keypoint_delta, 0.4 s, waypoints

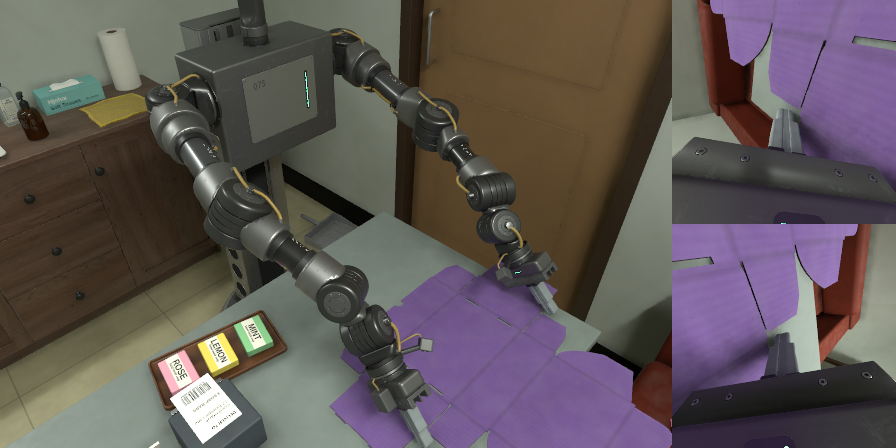R 112 813 446, 44 71 -56, 48 -71 -52, 0. L 425 813 734, 52 71 -48, -48 71 52, 0. Base. Camera 1609, -3 61 79, 100 5 0

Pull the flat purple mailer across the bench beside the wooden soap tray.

R487497535498504504498505503 L476498524498503502498504502 B500500500
